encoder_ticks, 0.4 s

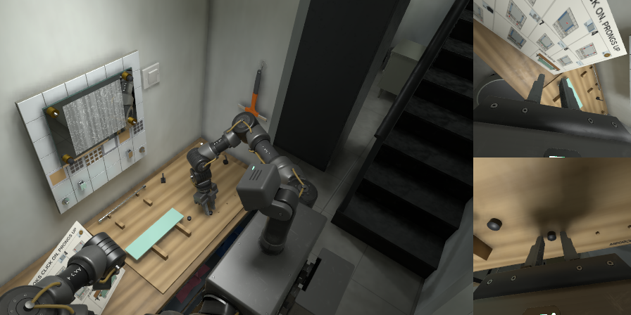R joints 92 36 -125 99 -65 13 -26, 429 -309 36, -31 1 -95, -5 -100 0, 32. L joints 129 39 -125 139 -58 -12 -132, 467 238 267, 41 -11 -91, 61 -70 36, 30. Torso joints 763. Base. Camera -57 506 1315, 31 -64 -70, -84 -54 12
3093,2460,629,3177,1313,2192,1748,32,3513,2488,622,3626,1394,1915,542,30,763,0,0,2048

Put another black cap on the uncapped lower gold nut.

3083,2460,629,3174,1320,2185,1750,9,3513,2487,622,3625,1394,1915,542,30,763,0,0,2048
